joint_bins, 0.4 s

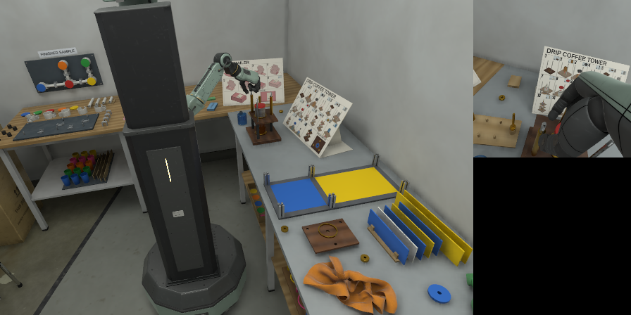R joints 56 5 123 -13 -85 45, 362 -450 258, 34 -10 -93, -15 -99 5, 15, tips 20 32 148, 21 80 150, 8 52 89, -13 48 80. Torso joints 726. Base. Camera -1233 -145 885, 83 -10 -54, -17 -98 -7

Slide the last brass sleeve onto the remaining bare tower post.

120 149 120 127 114 129 36 128 127 128 128 129 128 128 128 128 128 128 128 128 128 128 128
